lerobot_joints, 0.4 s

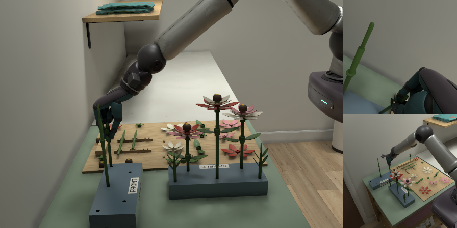R joints -12 54 -4 73 -20 13 36, 748 113 141, 7 7 -99, 99 -10 7, 0, tips 15 38 124, 16 53 126, 7 45 65, -10 41 58, -22 41 53. Torso joints 711. Base. Camera 572 1075 532, 0 -94 -33, -100 1 -4
{"j1.pos": -11.8, "j2.pos": 54.4, "j3.pos": -3.6, "j4.pos": 72.6, "j5.pos": -19.7, "j6.pos": 13.3, "j7.pos": 35.5, "grip.pos": 0, "thumb_x.pos": 14.8, "thumb_y.pos": 37.8, "thumb_z.pos": 124.5, "index_x.pos": 16.3, "index_y.pos": 53.2, "index_z.pos": 125.7, "middle_x.pos": 6.6, "middle_y.pos": 44.6, "middle_z.pos": 64.5, "ring_x.pos": -9.9, "ring_y.pos": 41.4, "ring_z.pos": 57.8, "little_x.pos": -21.6, "little_y.pos": 40.8, "little_z.pos": 52.8, "t1.pos": 710.9, "forward.pos": 0.0, "left.pos": 0.0, "turn_left.pos": 0.0}

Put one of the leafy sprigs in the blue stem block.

{"j1.pos": -12.2, "j2.pos": 55.7, "j3.pos": -4.3, "j4.pos": 72.5, "j5.pos": -19.6, "j6.pos": 12.1, "j7.pos": 36.0, "grip.pos": 0, "thumb_x.pos": 15.8, "thumb_y.pos": 44.9, "thumb_z.pos": 122.4, "index_x.pos": 17.3, "index_y.pos": 45.4, "index_z.pos": 123.0, "middle_x.pos": 6.6, "middle_y.pos": 44.6, "middle_z.pos": 64.4, "ring_x.pos": -10.4, "ring_y.pos": 40.9, "ring_z.pos": 58.2, "little_x.pos": -21.0, "little_y.pos": 40.0, "little_z.pos": 53.5, "t1.pos": 710.9, "forward.pos": 0.0, "left.pos": 0.0, "turn_left.pos": 0.0}
